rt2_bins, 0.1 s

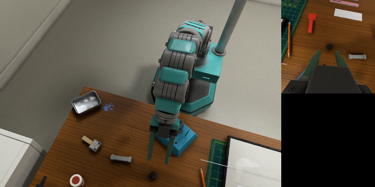R 827 -30 68, 59 6 -81, 11 -99 0, 43. Camera 1046 -22 774, -51 -16 -84, -31 95 1

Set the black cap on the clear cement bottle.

0 131 127 125 129 126 127 117
